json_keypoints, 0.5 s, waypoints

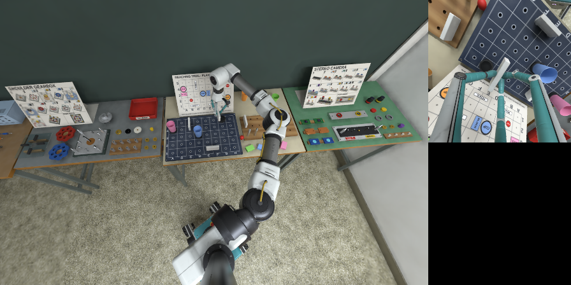R 598 -463 160, 0 0 -100, 41 91 0, 7, tips 0 -13 198, 5 7 197, -4 7 197. Base. Head -36 62. Camera 65 -49 1031, 38 -27 -89, -59 -81 0
{"arm": {"points": [597.8, -463.5, 280.2, 592.2, -475.6, 160.2, 603.2, -451.1, 160.2], "thumb": [0.0, -13.4, 198.2], "index": [4.5, 6.8, 196.7], "middle": [-3.9, 6.8, 196.9]}, "base": [0.0, 0.0, 0.000], "head": [-0.631, 1.084]}

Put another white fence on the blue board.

{"arm": {"points": [569.9, -308.1, 291.8, 573.3, -323.7, 171.7, 565.7, -292.1, 171.8], "thumb": [0.0, 6.0, 191.0], "index": [-12.6, -8.1, 187.6], "middle": [14.3, -9.0, 186.8]}, "base": [0.0, 0.2, 0.000], "head": [-0.628, 1.084]}
